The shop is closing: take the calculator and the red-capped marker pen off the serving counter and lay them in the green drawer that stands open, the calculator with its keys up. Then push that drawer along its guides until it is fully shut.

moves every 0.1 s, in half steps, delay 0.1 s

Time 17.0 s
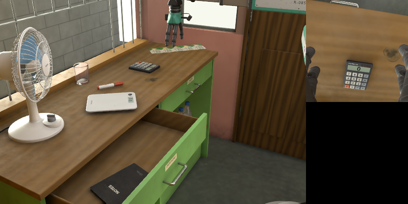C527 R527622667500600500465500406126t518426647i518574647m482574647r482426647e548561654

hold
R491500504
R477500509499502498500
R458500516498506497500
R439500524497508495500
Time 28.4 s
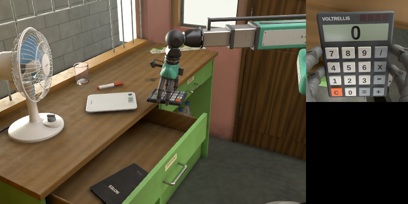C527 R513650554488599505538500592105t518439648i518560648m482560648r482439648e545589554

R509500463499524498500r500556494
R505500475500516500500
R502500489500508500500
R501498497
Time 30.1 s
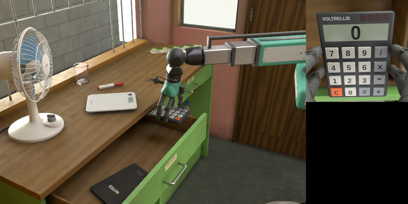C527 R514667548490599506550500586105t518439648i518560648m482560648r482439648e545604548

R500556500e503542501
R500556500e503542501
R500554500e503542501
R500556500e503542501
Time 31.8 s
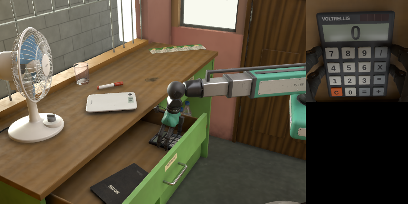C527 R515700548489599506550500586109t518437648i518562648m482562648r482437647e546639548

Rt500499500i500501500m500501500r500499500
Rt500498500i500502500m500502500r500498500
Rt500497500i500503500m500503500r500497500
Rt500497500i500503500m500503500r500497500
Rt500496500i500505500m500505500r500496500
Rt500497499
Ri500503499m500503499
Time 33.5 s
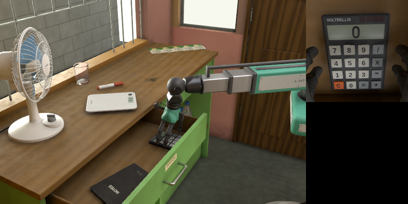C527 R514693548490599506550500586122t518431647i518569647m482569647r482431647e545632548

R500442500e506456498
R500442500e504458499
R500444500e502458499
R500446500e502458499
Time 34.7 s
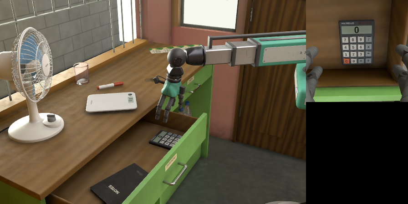C527 R514664548489599506550500586122t518431647i518569647m482569647r482431647e546604548

R500452500e500458500
R500462500e498462501
R500478500e500478500
hold
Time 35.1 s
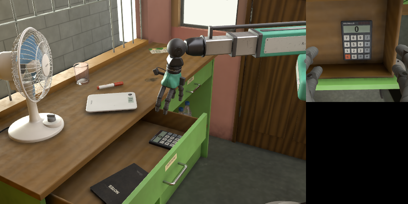C527 R514655548490599506550500586122t518431647i518569647m482569647r482431647e545594548

hold
R487500513498496504500t500503500i500498500m500498500r500503500
R473498528498490508500t500511500i500489500m500489500r500511500
R457498544498482511500t500511500i500488500m500488500r500512500
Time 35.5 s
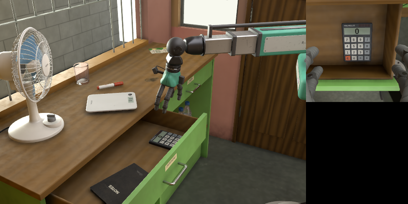C527 R512655550487599505548502588118t518433647i518567647m482567647r482433647e545594550

R442496557496476515500t500509500i500489500m500489500r500511500
R431494569500474517500t500505500i500489500m500489500r500511500
R424492573504474517500t500504500i500489500m500489500r500512500
R422492575507472514500t500505500i500489500m500489500r500512500
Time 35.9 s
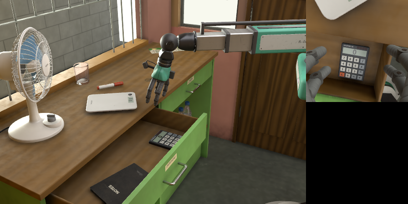C527 R496654565475597501529507596088t518446647i518550647m482550647r482450647e537594566

R424494576508472512500t500507500i500489500m500489500r500512500
R424494573510472508500t500508500i500488500m500488500r500512500
R424496573512472507500t500509500i500488500m500488500r500512500
R422498575512474504500t500509500i500489500m500489500r500510500
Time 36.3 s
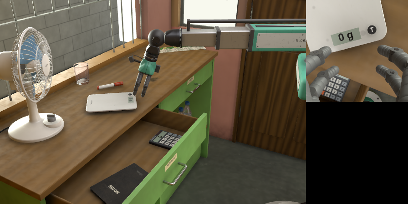C527 R481652580469595501509502600069t518453647i518538647m482538647r482462647e527594576

R424500573513474501500t500508500i500495500m500495500r500505500
R421500573510472500500t500511500i500496500m500496500r500504500
R422500575506472498500t500503499i500495499m500495499r500505499
R424502576505472497500t500513497i500479494m500479494r500521494
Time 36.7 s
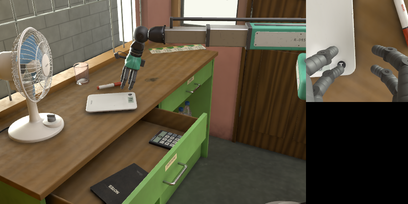C527 R464652597468595501488494599049t518465647i518531647m482530647r482470647e511594590

R424502573503472498500t500503500i500498500m500498500r500502500
R427500571499474498500t500513498i500488497m500488497r500512497
R435500564496476501500t500499501i500510502m500510502r500490502
R449498549496480501500r500491502
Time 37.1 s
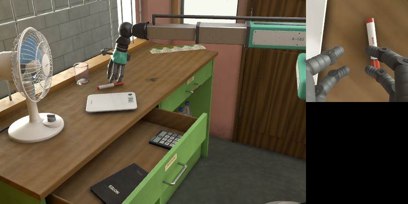C527 R447653613470595495468494594028t518475645i518519644m482519644r482482644e492594608

R466498532497486502500i500510502m500510502
R484498516498494501500
hold
hold
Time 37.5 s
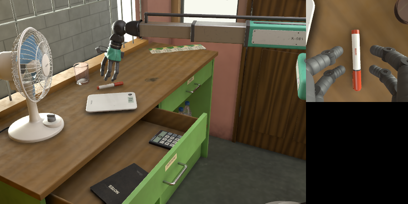C527 R441652619470595490459496591042t518471646i518529646m482529646r482471647e484594618

hold
R500502500
R500510500e500510500
R500526500e500526500
R500540500e500538500
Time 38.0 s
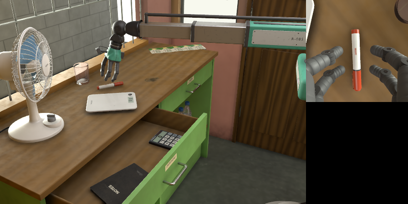C527 R441654619470595491460496591042t518471646i518529646m482529646r482471647e484597618

R500544500e500544500
R500536500e500536500
R500520500e500520500
hold
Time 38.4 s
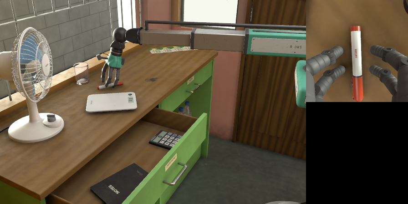C527 R441662619470595491460496591042t518471646i518529646m482529646r482471647e484603618

hold
hold
Ri500499500m500499500
Rt500509500i500491500m500491500r500508500
Rt500512500i500488500m500488500r500511500
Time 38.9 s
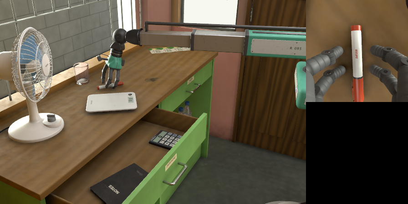C527 R441662619470595490460497591041t518471646i518528646m482528646r482472646e484604618

Rt500512500i500488500m500488500r500512500
Rt500505500i500493500m500493500r500511500
Rt500505500i500495500m500495500r500504500
Rt500504500i500496500m500496500r500504500
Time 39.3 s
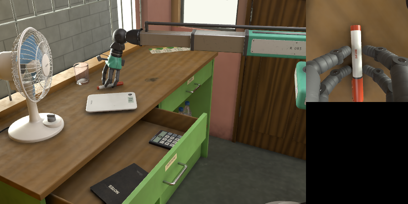C527 R441662619470595491460496591015t518484647i518515647m482516647r482484646e484604618

Rt500503499i500495498m500495498r500505498
Rt500509496i500485493m500484493r500516494
Rt500515492i500476488m500475487r500526488
Ri500481490r500524488
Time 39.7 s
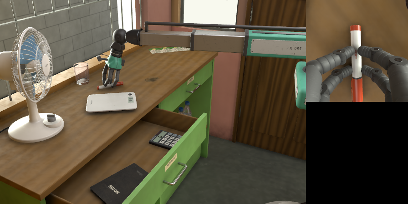C527 R441663619470595491460496591000t518492644i518505642m482513646r482486646e484604618

Rt500506497i500491496m500481491r500519491
Rm500482491
hold
hold
R500498500
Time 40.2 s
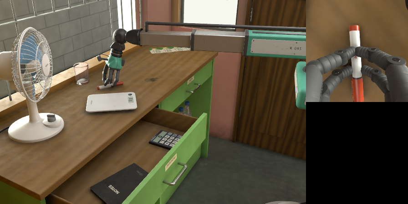C527 R441662619470595491460496591000t518493643i518504642m482513646r482486646e484604618

R500488500e500488500
R500472500r500518492e500472500
R500460500m500482492e500462500
R500460500e500460500
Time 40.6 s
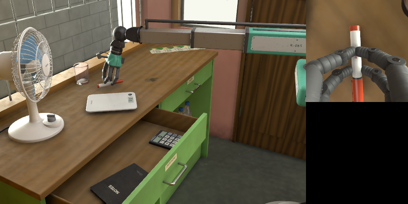C527 R441658619470595491460496591000t518493643i518504642m482513646r482486646e484601618

R500470500t500499501i500501501m500492497r500508497e500470500
R500486500t500494502i500508503m500498499r500502499e500486500
hold
Rt500498500i500502501m500494498r500506498
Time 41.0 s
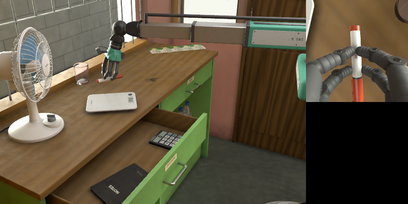C527 R441653619470595491460496591003t518489645i518508644m482514646r482485646e484595618

Rt500507497i500490496m500485494r500515494
Rt500515493i500479489m500474487r500525488
Rt500518491i500476485m500469482r500531483
Rt500511494i500485491m500474486r500526487
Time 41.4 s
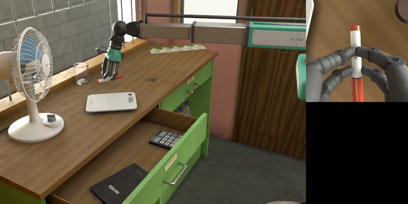C527 R441653619470595491460496591000t518493643i518504642m482513646r482486645e484595618

R505500487501502502500t500503498i500495497m500483492r500517493
R514500471504504502500t500496501i500505502m500493498r500507498
R527498448506506501500t500492502i500509503m500498499r500502499
R538498428507510503500r500502499
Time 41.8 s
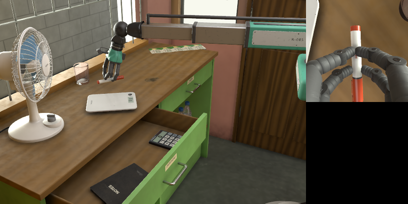C527 R444653612469595494462494592002t518489644i518507643m482514646r482485646e488595611

R545498414508512504500t500502499i500497498m500489495r500511495
R550498406505512504500t500515494i500481490m500475488r500525488
R551500405502512503500t500524487i500468479m500463476r500537477
R550500406499512503500t500520488i500473482m500462475r500538476
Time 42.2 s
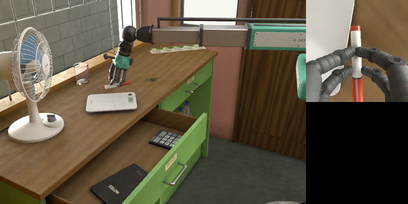C527 R455653592466594501471489595000t518493642i518503641m482513645r482487645e501595589

R548500404496510501500t500512493i500483490m500470483r500530484
R550500406494510499500t500506497i500492496m500478490r500521490
R549500409494510499500t500499500i500501501m500487495r500512496
R550500406492510498500t500492502i500511504m500497499r500502499
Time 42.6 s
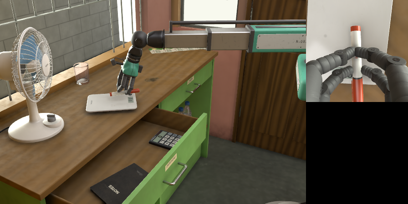C527 R466653571466594501479492597000t518492643i518504641m482513646r482486645e512595571

R548500404491510497500t500492502i500511504m500498499r500502499
R548500407491510497500t500497501i500505502m500494498r500506498
R548502407492510498500t500512495i500485492m500478489r500522490
R550502406492510498500t500523488i500469481m500464478r500535479
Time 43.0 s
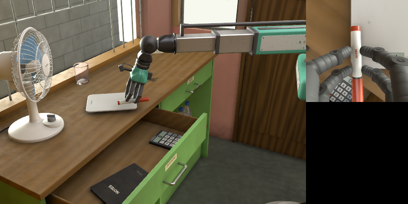C527 R475653553467594498486498599010t518486644i518511644m482514646r482486646e519595558

R550502406493510497500t500524486i500467477m500460472r500540473
R550502406495510496500t500515492i500479487m500466479r500534480
R547500410498510497500t500508496i500488494m500474486r500526487
R543500417499510498500t500502499i500497499m500483492r500517493
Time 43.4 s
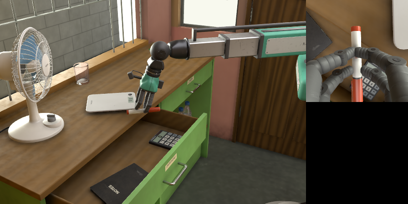C527 R488653529469595497495502600000t518493642i518503640m482512645r482487645e532595536

R534500436499508498500t500495502i500506503m500492497r500508497
R523502455499506498500t500491503i500512505m500498500r500502500
R510502476r500502499
R504500492500500500500t500504498i500495498m500486494r500514494
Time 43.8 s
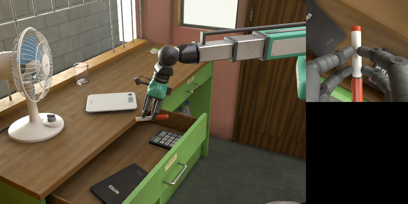C527 R493653519469595498500502600012t518485645i518512645m482514646r482485646e536595527

R500500500t500519490i500475485m500470483r500530483
Rt500527484i500464475m500460472r500540473
Rt500518489i500475482m500462474r500538475
Rt500511495i500484491m500470483r500530483
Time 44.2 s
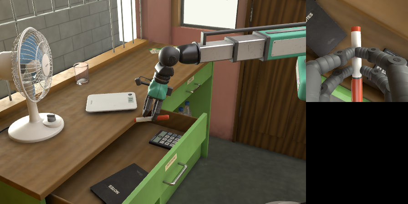C527 R493653518469595498500502600000t518493641i518503640m482511645r482487645e536595527

Rt500504498i500493497m500479490r500522490
Rt500498501i500502501m500488495r500513495
Rt500491503i500511504m500498499r500503499
Rt500491504i500512505m500499500r500502500
Rt500501500i500499500m500488495r500513495
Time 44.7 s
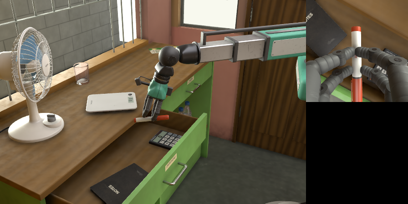C527 R493653519469595498500502600001t518489643i518506642m482513645r482486646e536595527

Rt500518491i500477487m500471484r500529484
Rt500528484i500464475m500460473r500540473
Rt500520488i500473481
Rt500513492i500481488m500468480r500533480
